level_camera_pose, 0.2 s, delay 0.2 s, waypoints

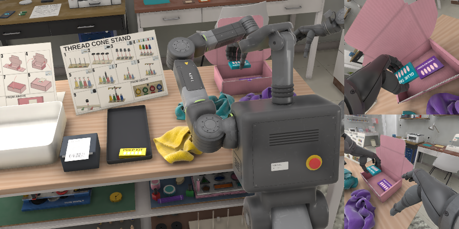R 487 682 1479, -55 81 -20, -52 -14 84, 96, tips 15 -12 123, 21 104 125, 4 107 125, -13 107 122, -28 104 102. L 250 731 1466, -6 100 -2, 13 -1 -99, 49, tips 15 -17 125, 21 -81 126, 4 -81 126, -13 -81 121, -27 -78 109. Base. Camera 856, -3 56 83, 100 5 0
R622671620445581480448486584096t500500500i500500500m500500500r500500500l500500500 L563683616494600498513499401049t500500500i500500500m500500500r500500500l500500500 B500500500

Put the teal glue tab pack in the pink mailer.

Rt500500501i500502500 L578694624494600499516500401035t500490499i500507500m500502500r500502500l500499500
